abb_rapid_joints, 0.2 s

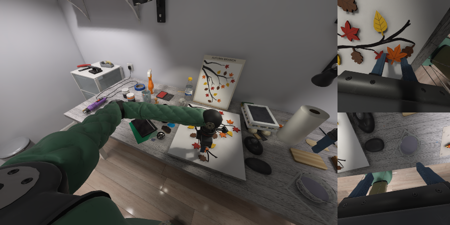R joints 125 83 -117 133 98 -93 50, 524 -425 1040, 0 0 -100, 0 -100 0, 110. L joints 64 30 -80 125 69 -100 12, 543 -13 835, 0 0 -100, -98 -18 0, 38. Torso joints 631. Base. Head 21 41. Camera 140 26 1399, 70 27 -66, 35 -93 -1
T_ROB_R: MoveAbsJ [125.2,82.8,-117.4,133.0,97.7,-92.7,49.5], vmax, fine, tool0;
T_ROB_R: g_MoveTo 110.0;
T_ROB_L: MoveAbsJ [64.3,30.3,-79.9,125.2,69.5,-99.8,11.5], vmax, fine, tool0;
T_ROB_L: g_MoveTo 38.3;
Set_torso [631.1];
Set_base [0.0,0.0,0.0];
Set_head [20.8,40.7];

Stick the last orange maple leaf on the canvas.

T_ROB_R: MoveAbsJ [125.3,82.8,-117.4,133.0,97.8,-92.7,49.6], vmax, fine, tool0;
T_ROB_L: MoveAbsJ [65.1,24.6,-81.5,121.7,68.9,-99.3,8.6], vmax, fine, tool0;
T_ROB_L: g_MoveTo 0.9;
Set_torso [629.9];
